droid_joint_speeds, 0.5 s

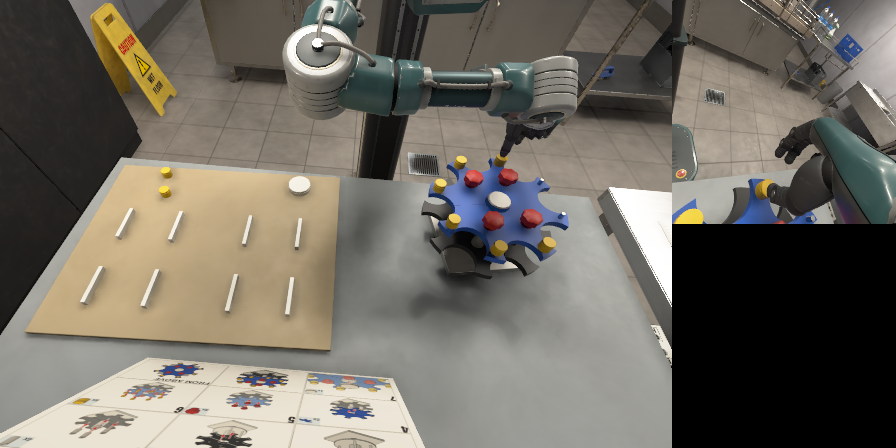R joints 69 25 -84 104 108 -67 -60, 349 102 173, -7 8 -99, -66 74 11, 33, tips 15 22 124, 24 70 126, 6 70 125, -10 41 60, -22 40 54. Torso joints 823. Base. Camera 808 -357 611, -58 13 -81, 17 98 4

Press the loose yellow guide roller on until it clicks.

[-0.08, -0.02, -0.03, -0.07, -0.05, 0.03, -0.08, 0.68, -0.002, -0.001, 0.000, 0.000, 0.000, 0.000, 0.000, 0.000, 0.000, 0.000, -0.003, 0.008, 0.002, 0.000, 0.009, 0.000, 0.000, 0.000, 0.000]
